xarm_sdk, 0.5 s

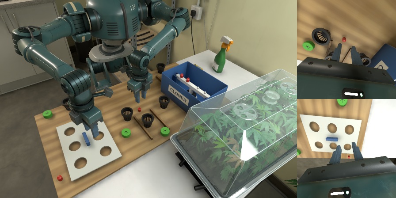R 569 -356 163, 0 0 -100, 96 28 0, 34. L 452 -92 94, -2 2 -100, -26 97 2, 30. Base. Camera 1003 -400 681, -61 39 -68, 53 85 1
right.set_servo_cartesian([569.5, -355.6, 162.9, -180.0, 0.1, 106.5])
right.set_gripper_position(260)
left.set_servo_cartesian([451.6, -92.2, 94.0, 178.7, -1.1, -164.9])
left.set_gripper_position(229)
base.move(0.0, 0.0, 0.0)

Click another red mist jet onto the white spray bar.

right.set_servo_cartesian([569.3, -355.5, 163.2, -180.0, 0.1, 106.5])
left.set_servo_cartesian([452.8, -102.5, 87.2, 178.9, -0.1, -164.0])
